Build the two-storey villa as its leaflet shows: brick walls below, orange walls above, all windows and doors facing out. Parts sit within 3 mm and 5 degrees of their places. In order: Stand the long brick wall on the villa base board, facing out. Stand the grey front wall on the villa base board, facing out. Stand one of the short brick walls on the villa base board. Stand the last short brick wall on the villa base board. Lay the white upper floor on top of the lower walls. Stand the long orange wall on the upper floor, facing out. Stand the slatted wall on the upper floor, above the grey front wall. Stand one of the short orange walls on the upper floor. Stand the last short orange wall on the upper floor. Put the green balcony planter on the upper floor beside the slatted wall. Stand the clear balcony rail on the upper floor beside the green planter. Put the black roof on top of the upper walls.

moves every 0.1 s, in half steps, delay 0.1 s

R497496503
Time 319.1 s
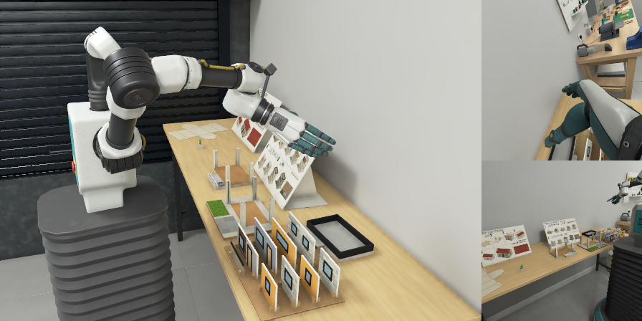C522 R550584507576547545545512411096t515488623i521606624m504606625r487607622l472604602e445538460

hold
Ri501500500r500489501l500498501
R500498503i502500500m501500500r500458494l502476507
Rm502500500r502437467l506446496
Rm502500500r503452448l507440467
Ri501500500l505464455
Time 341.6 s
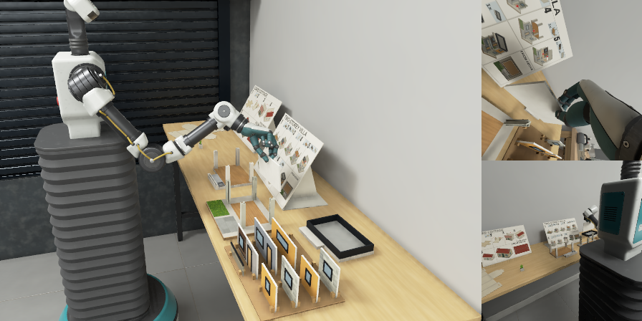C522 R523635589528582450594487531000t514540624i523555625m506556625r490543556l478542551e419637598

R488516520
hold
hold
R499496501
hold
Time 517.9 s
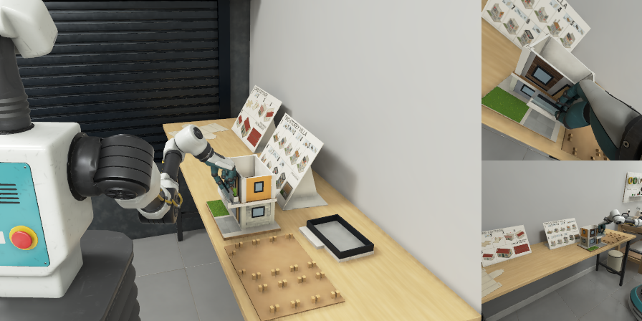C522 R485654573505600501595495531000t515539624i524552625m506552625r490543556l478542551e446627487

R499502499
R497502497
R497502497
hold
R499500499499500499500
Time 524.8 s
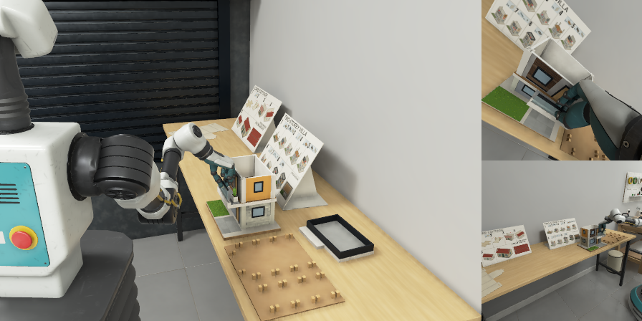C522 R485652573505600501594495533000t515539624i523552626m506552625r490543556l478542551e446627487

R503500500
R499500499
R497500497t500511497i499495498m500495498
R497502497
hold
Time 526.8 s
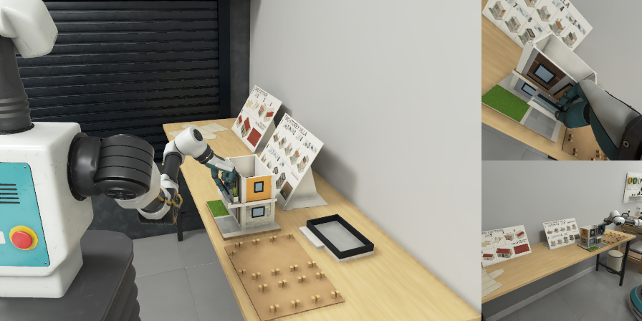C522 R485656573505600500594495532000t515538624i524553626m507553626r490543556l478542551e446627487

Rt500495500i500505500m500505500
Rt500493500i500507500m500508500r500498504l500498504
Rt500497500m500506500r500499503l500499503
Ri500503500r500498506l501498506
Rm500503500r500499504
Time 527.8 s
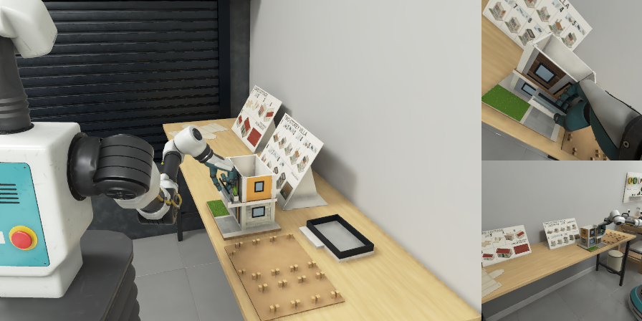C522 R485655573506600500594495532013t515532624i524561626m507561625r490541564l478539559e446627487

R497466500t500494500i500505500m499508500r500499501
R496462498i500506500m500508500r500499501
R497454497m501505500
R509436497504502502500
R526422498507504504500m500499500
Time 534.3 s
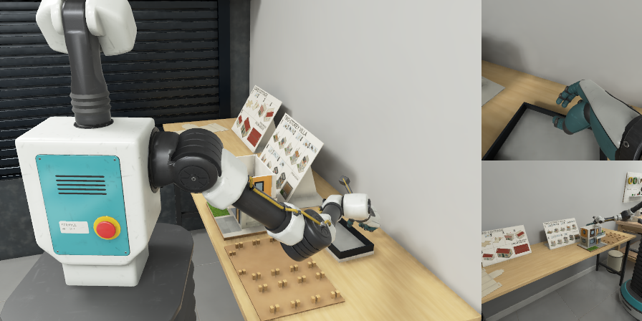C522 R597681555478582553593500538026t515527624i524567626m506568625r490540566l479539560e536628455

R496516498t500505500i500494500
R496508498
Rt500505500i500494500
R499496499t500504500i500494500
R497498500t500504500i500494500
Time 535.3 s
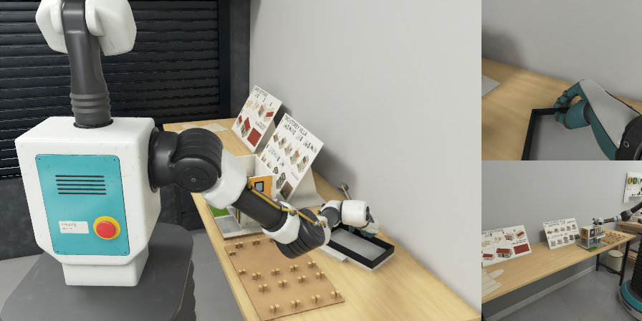C522 R598686555479582553593499537009t515537624i525554626m506568625r490540566l479539560e534629459

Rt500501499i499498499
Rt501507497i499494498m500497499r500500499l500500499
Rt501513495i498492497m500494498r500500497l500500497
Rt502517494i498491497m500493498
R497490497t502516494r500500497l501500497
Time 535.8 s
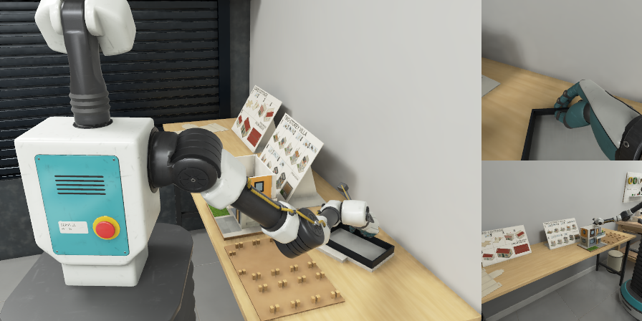C522 R598686555480582553593499537005t515539624i524553625m506565624r490540565l479539558e533629459

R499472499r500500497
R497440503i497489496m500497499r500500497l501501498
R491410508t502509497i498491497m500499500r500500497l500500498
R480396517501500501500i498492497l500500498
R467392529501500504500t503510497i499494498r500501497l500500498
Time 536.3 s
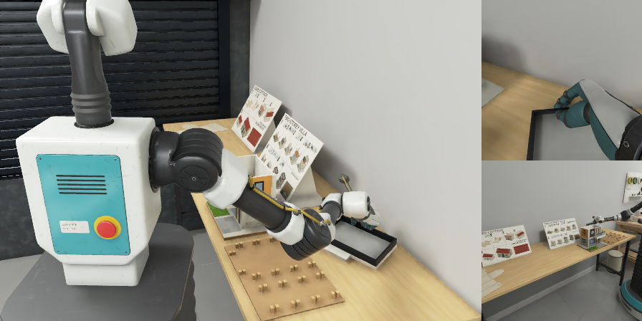C522 R598677556479582553593500537002t514541624i524553626m507562624r490540561l479540554e537627455

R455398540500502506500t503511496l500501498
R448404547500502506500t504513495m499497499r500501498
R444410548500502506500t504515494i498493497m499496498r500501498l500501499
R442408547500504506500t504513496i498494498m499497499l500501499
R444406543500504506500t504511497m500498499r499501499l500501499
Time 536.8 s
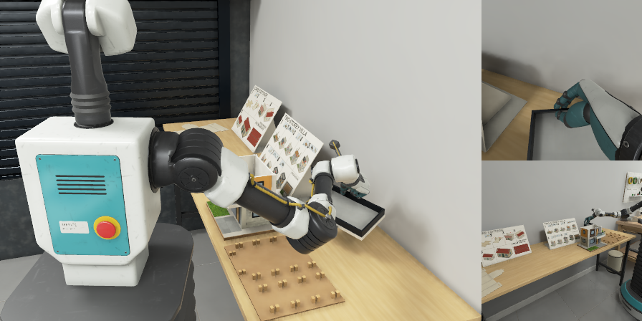C522 R587653565477581554593503535002t514540624i524552626m506562624r490541557l478541552e539623457

R443406538503504506500r499501499
R440410535501506504500t504511496
R431414535503506503500
R420432538501506501500
R407462542
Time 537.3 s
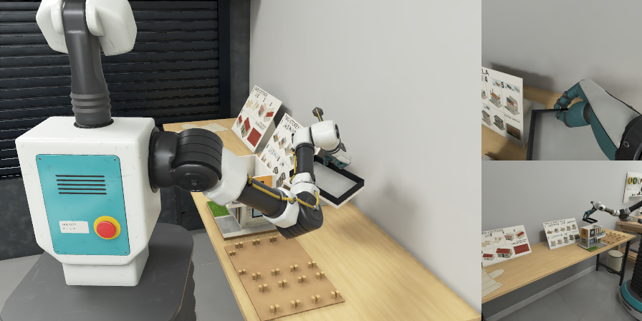C522 R573630576476579556595507531002t514540624i524552626m506562624r490542556l478542551e533623471

R396486544500502497500t504512496r500501500
R393498544499500496500t504511496
R392500540497498494500
R393498536497498494500
R392500532499498493500
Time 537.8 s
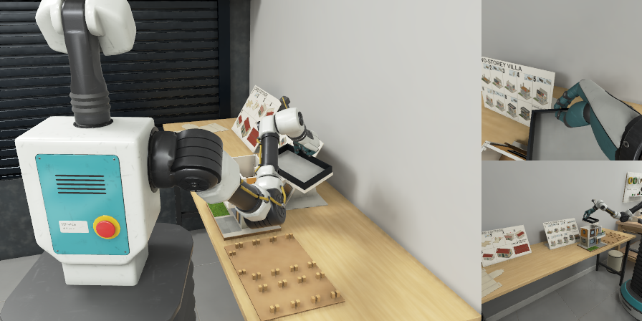C522 R548626587479580556595505529002t514540624i524552626m506562624r490543556l478542551e512627486

R393508527500498494500
R406516521499498496500
R432520513
R463516505500500497500
R486510500
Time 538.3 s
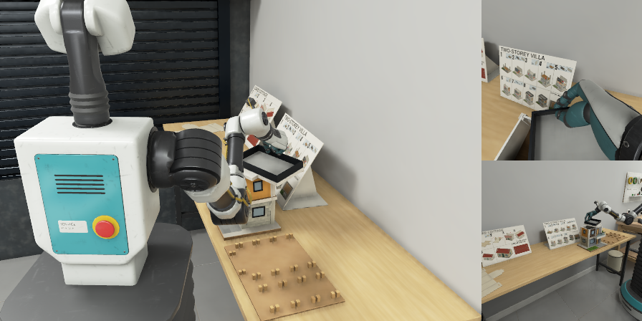C522 R524629594482582554595501531002t514541624i524553626m506562624r490543556l478542551e491630492

Rt505510497i498493497m500497499
hold
R497496497
hold
hold
R497500497
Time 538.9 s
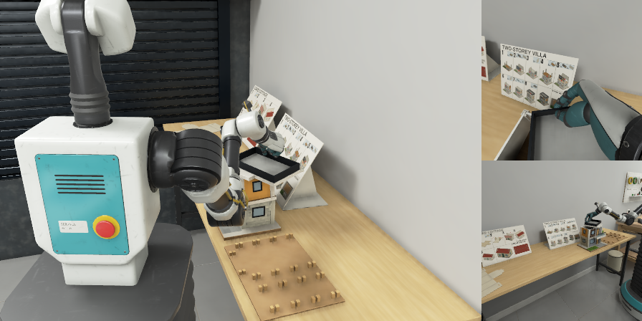C522 R523631594482582554595500531002t515541624i524553626m507562624r490543556l478542551e490631491

R499504499
R499506499
R499504499t503507498i498494498
Rt501502499i499498499m500499499
R497498497t500499500i500501500m500501500
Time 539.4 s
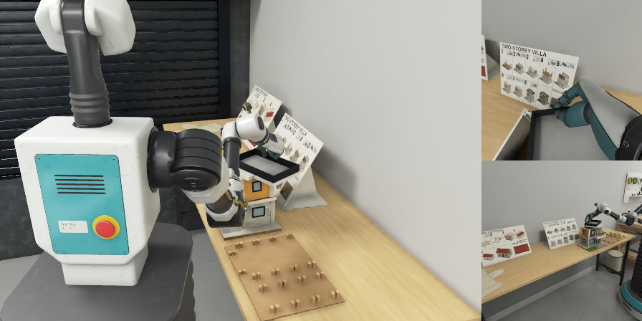C522 R523633594482582554595500531002t515541624i524554626m507562624r490543556l478542551e490631491

Rt500497500i500503500m500504500
Rt500495500i500505500m500506501
Rt501482500i500518500m500514501r500498503l500499504
Rt500485500i500515499m500510501r500499503l500499503
Rt500490500m500503501r500498506l501498506
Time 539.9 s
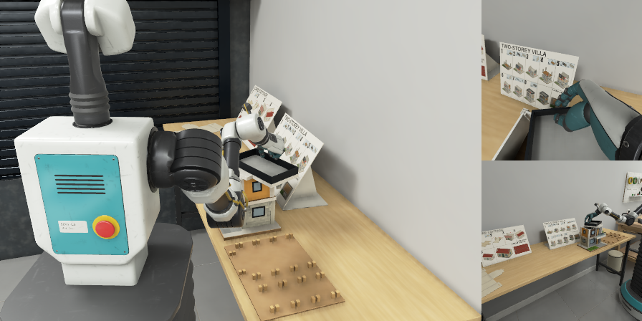C522 R523633594482582554595500531027t515528624i524567626m507573625r490542558l478541553e490632491

Rm500496500r500499504l501499503
Rm500496500l500500503
Rr500500502l500500502
Ri500499500r500500502
R497494497r500500502
R497484497r500500502l501500501
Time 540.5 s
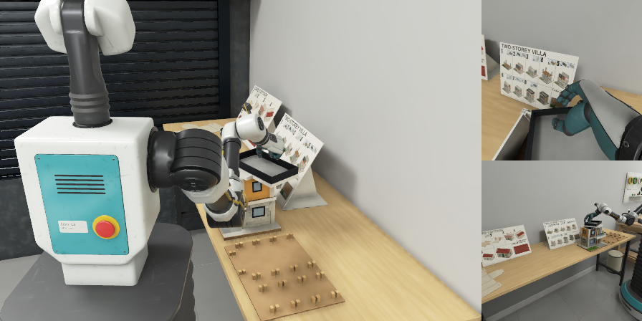C522 R523633594482582554595500531034t515522624i524572625m507571625r490541564l478539558e490632491

R497472497
R499458499
R499448499
R499440499
R497442497
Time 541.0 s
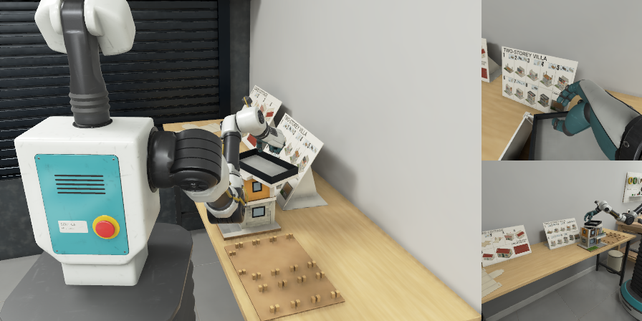C522 R523626594482582555595500531034t515522624i524571625m507571625r490541566l479539559e490629493

R497460497
R497482497
hold
hold
hold
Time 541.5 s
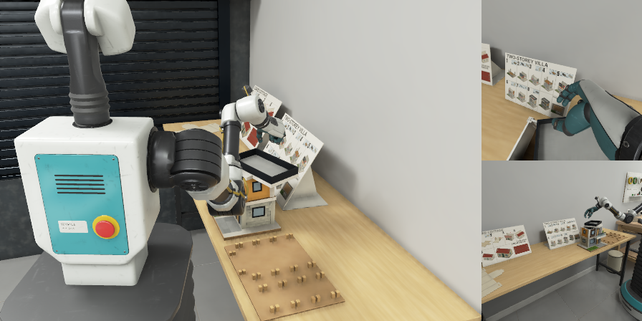C522 R523619594482582554595500531034t515522624i524571625m507571625r490541566l479539559e490626496

B500503502
B500512507
B499525514
B498538521
B498549527
B498557532
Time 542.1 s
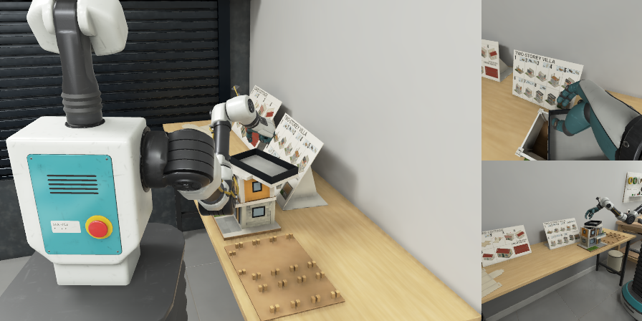C522 R510619597480582554594501534034t515522624i524571625m507571625r490541566l479539559e478626498

B497561534
B496563535
B496560534
B497553530
B498545525
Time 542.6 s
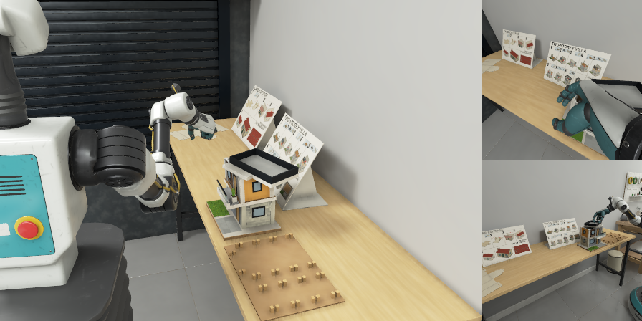C522 R457618602475582551589500545034t515522624i524571625m507571625r490541566l479539559e440626500

B499533519
B499521512
hold
hold
hold
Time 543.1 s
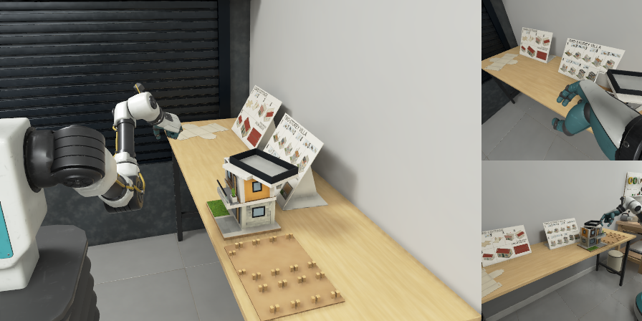C522 R431618603472582550587500550034t515522624i524571625m507571625r490541566l479539559e421626500

hold
hold
hold
R500506492499498493500t500505500i500496500m500495500
R514520486496498487500
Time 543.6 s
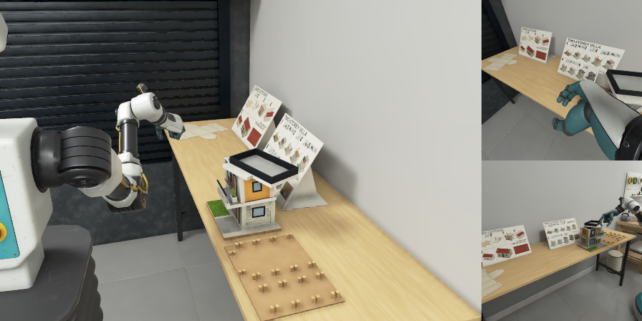C522 R433619603471582550587500550034t515522624i524571625m507571625r490541566l479539559e421626500

R529540478492496477500t500505500i500496500m500495500
R535550472489494471500t500504500i500496500m500495500
R536558465487492466500t500504500i500496500m500495500
R533556463488492464500t500504500i500496500m500495500
R532554461487490463500t500504500i500496500m500495500
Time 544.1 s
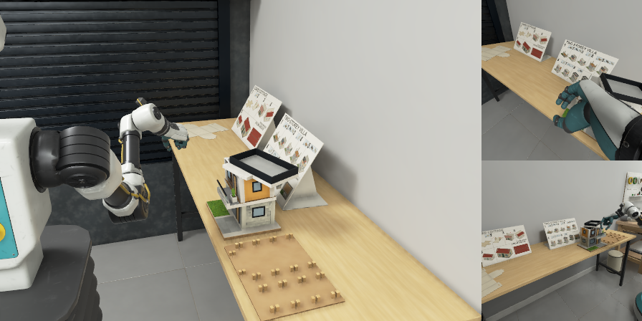C522 R440629598486590542583487554019t515530624i524564625m507563625r490541566l479539559e424632495

R532550461487490466500t500504500i500496500m500495500
R533548460484490466500t500504500i500496500m500496500
R533546460484492466500t500504500i500496500
R531542460484490466500i499499500
R529540458484490466500t501508498i499497499m499496499r500500499l500500499
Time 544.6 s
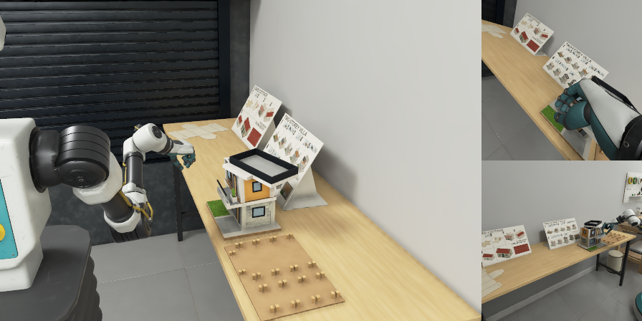C522 R450643588512595530572471563006t515536624i524558625m507556625r490541566l479539559e427640485

R529536458484490469500t500503499i500499500m500498500r500499500l500499500
R529534458484490469500t500507497i500496499m500497498r500500498l500500499
R526532458482490467500t499497501i500500501m500502501r500500501l500500501
R525532457482490467500m500503501
R524528458481488468500
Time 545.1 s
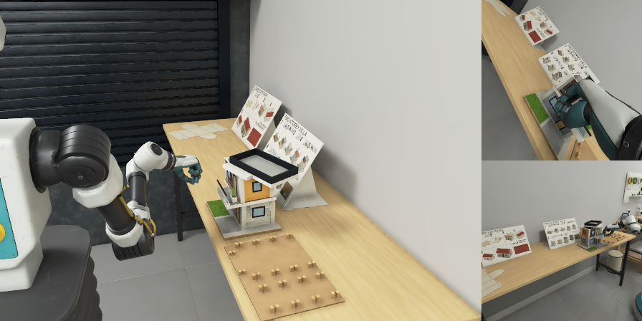C522 R459653577536591518556463574000t515542623i523555625m506553624r490540565l478539559e431646475

R525528457481488468500m500501500
R524524458481488468500
R522524457481490468500
R522520457481490468500
R521518458479488470500
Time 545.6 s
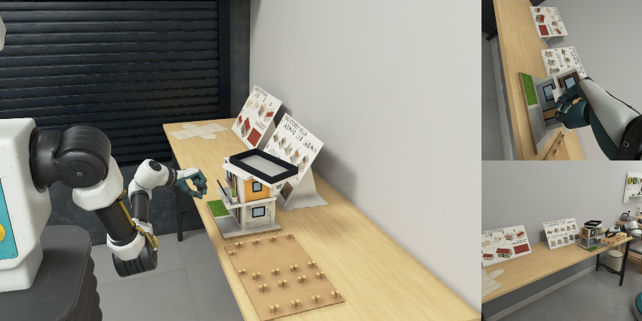C522 R466660566559580509537463585003t515538624i523556626m506556625r490540566l478539560e434650464

R522518459479488470500
R525520465481490471500
R530520479486492480500
R534514495493496490500
R524508502
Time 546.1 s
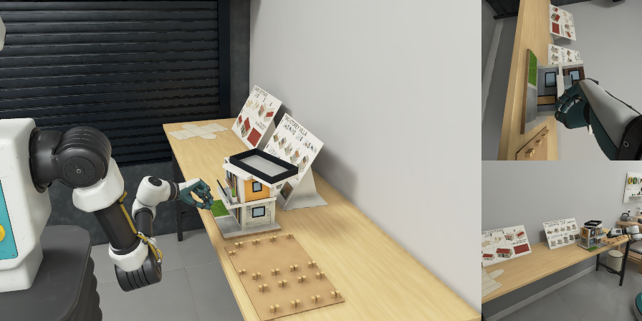C522 R473665557576565503521471593003t515538624i523556626m506556625r490540566l478539560e439652455

hold
hold
hold
hold
hold
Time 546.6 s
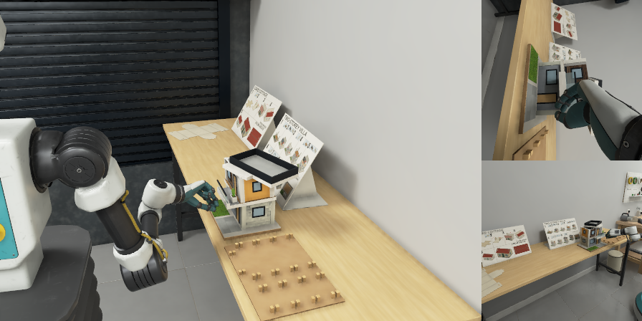C522 R476667558577564503520472594003t515538624i523556626m506556625r490540566l478539560e442651455

R499496501
hold
hold
hold
R500500500503500489500
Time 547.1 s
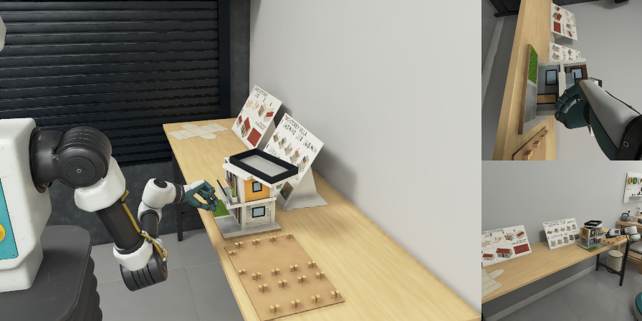C522 R476667558577564503520472594003t515538624i523556626m506556625r490540566l478539560e442651455

R503502500508500476500
R506508500508500470500
R507508502509500472500
R510508502509500472500
R510508502509498472500
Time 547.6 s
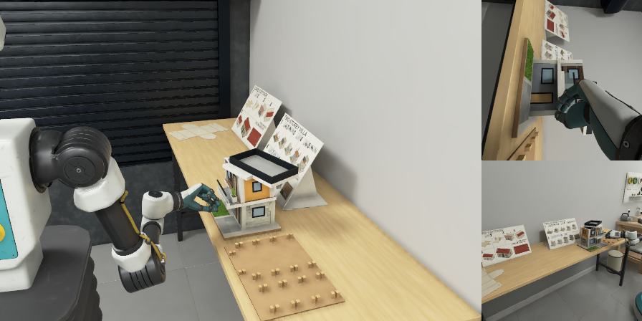C522 R478668559588547506514463592003t515538624i523556626m506556625r490540566l478539560e441652454

R510502502
R508498503502500493500
R507496502
R504496502
R503496500
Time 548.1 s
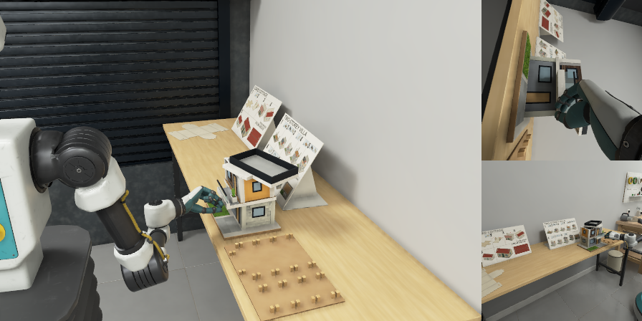C522 R481668559592537507509459591003t515538624i523556626m506556625r490540566l478539560e442651455

R503496500
R503498500
R503498500
R503496500
R503496500
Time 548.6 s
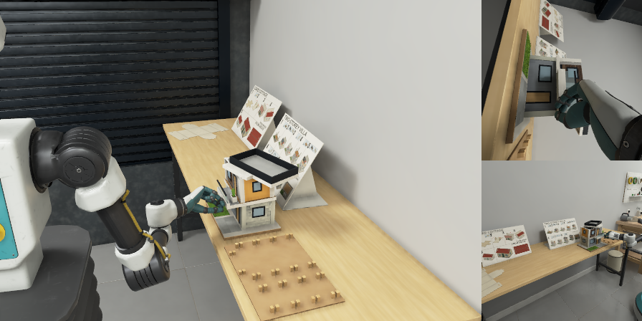C522 R482668560592538507509459591003t515538624i523556626m506556625r490540566l478539560e443651455

hold
hold
R493496498
R486494497
R476494492
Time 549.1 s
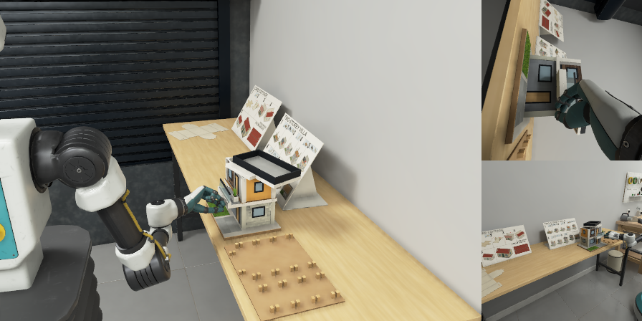C522 R482668560592538507509459591003t515538624i523556626m506556625r490540566l478539560e443651455

R471496489
R466494488
R471490489
R480490494
hold
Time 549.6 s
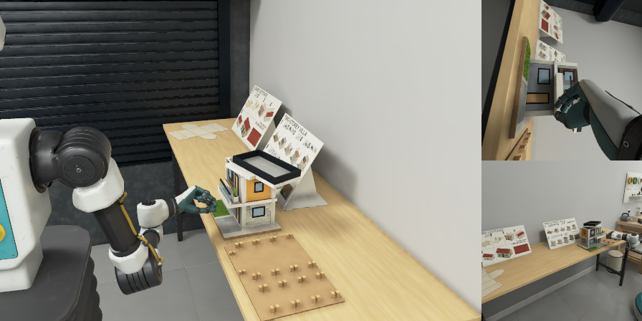C522 R475667558592538507509459591003t515538624i523556626m506556625r490540566l478539560e439652453

hold
hold
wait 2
Rt500491502i502511501m500505501r500500501
Rt498468503i502537500m501522503r500499512l501499506
Rt500448495i501555492m500551496r497523541l499506528
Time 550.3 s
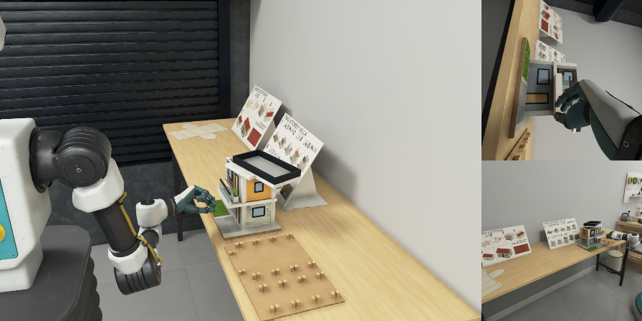C522 R475667558592538507509459591014t514532626i525564627m506559626r490540567l478539560e439652453

Rt501445485i498553484m498560486r495565545l495540544
Rt499461482i496536482m497547481r496582523l488576523
Rt498477486i496517489m498524487r501559499l491574495
Rt501489491i498508494m499509493
Rm500504498r502512493l502513489
